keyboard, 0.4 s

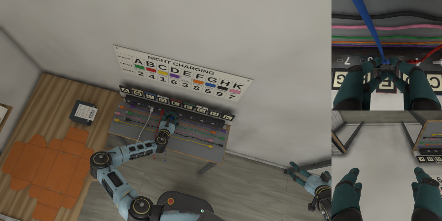R 552 997 93, 16 82 55, -96 0 28, 112, tips 19 -66 131, 19 66 131, -19 66 131, -19 -66 131. L 30 1318 433, 28 48 83, -95 1 31, 13, tips 19 13 131, 19 -17 132, -19 -6 131, -19 9 131. Base. Camera 2227, 0 94 33, 100 0 0

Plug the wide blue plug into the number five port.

L> x13 thumb 0 -19 -10 index 0 23 -12 middle 0 26 -16 ring 0 -26 -15
